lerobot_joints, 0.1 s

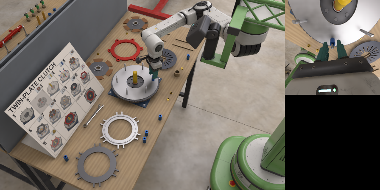R joints 53 78 -102 107 -106 83 7, 732 23 96, 0 0 -100, 76 -64 0, 30. Torso joints 499. Base. Camera 350 1010 1250, 26 -56 -79, -91 -42 0
{"j1.pos": 52.6, "j2.pos": 77.6, "j3.pos": -101.9, "j4.pos": 107.2, "j5.pos": -105.5, "j6.pos": 82.7, "j7.pos": 7.0, "grip.pos": 31, "t1.pos": 498.5, "forward.pos": 0.0, "left.pos": 0.0, "turn_left.pos": 0.0}

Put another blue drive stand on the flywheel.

{"j1.pos": 51.3, "j2.pos": 80.7, "j3.pos": -98.4, "j4.pos": 110.8, "j5.pos": -101.7, "j6.pos": 85.6, "j7.pos": 9.8, "grip.pos": 35, "t1.pos": 498.5, "forward.pos": -0.1, "left.pos": 0.0, "turn_left.pos": 0.0}
